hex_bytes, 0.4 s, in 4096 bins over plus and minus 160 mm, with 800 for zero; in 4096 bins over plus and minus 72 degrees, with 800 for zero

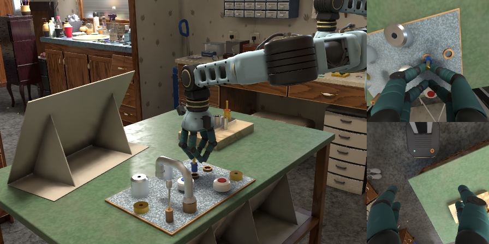R 447 271 1273, 0 100 0, -90 0 -43, 112, tips 19 -66 131, 19 66 131, -19 66 131, -19 -66 131. L 29 436 998, 0 100 0, 83 1 56, 2, tips 19 9 131, 19 -9 131, -19 -4 130, -19 7 131. Base. Camera 1356, -1 32 95, 100 3 0

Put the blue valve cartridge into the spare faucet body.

7FF7FF800800800800000800800800800800800800800800800800800B5BB4662C8008027F0FFF800800800800800800800800800800800800800800800
